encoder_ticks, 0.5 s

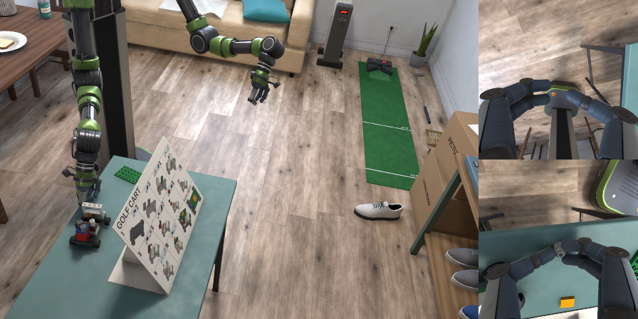R joints 41 4 87 -15 -60 -152, 413 -531 10, -4 10 -99, -42 90 11, 7, tips 0 -12 130, 12 12 131, -12 12 131. L joints 0 33 77 41 -103 105, 658 151 206, 0 0 -100, 5 -100 0, 20, tips 0 19 129, 12 -18 131, -12 -18 131. Torso joints 659. Base. Camera 1363 -1161 1142, -38 66 -64, 82 57 10
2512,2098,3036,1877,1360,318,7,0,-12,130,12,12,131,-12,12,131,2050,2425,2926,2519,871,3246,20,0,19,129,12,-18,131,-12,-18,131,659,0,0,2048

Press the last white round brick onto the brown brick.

2512,2098,3036,1877,1360,318,0,0,-10,128,12,10,130,-12,10,130,2050,2425,2926,2519,871,3246,21,0,19,129,12,-18,131,-12,-18,131,659,0,0,2048
